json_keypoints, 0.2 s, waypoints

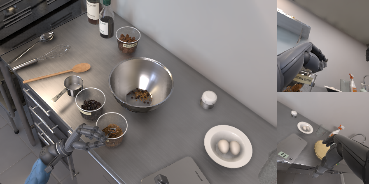R 519 6 1207, 0 0 -100, 100 0 0, 96, tips 17 -13 122, 29 106 124, 6 107 125, -18 107 121. L 413 379 1039, 76 -64 10, -29 -47 -83, 0, tips 17 -40 122, 24 -54 124, 6 -51 125, -14 -43 56. Camera 219 -103 1967, 34 52 -78, 88 -46 8
{"right": {"points": [519.6, 6.0, 1327.2, 461.4, 5.8, 1207.3, 577.4, 5.7, 1207.1], "thumb": [16.8, -12.7, 121.9], "index": [29.1, 105.9, 123.5], "middle": [5.6, 107.0, 124.6], "ring": [-18.0, 106.8, 121.1]}, "left": {"points": [321.8, 456.5, 1027.1, 410.0, 374.6, 1030.2, 415.9, 384.0, 1046.9], "thumb": [17.1, -39.7, 122.4], "index": [24.1, -53.8, 124.0], "middle": [5.6, -51.1, 124.5], "ring": [-13.6, -43.2, 56.0]}}

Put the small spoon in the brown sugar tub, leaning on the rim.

{"right": {"points": [519.5, 5.7, 1327.2, 461.4, 5.6, 1207.3, 577.4, 5.5, 1207.2]}, "left": {"points": [322.2, 457.2, 1023.6, 410.3, 375.1, 1026.1, 416.1, 384.3, 1042.9], "thumb": [21.7, -71.9, 105.4], "index": [22.1, -32.6, 112.7], "middle": [5.6, -34.8, 114.4], "ring": [-13.4, -43.3, 56.0]}}
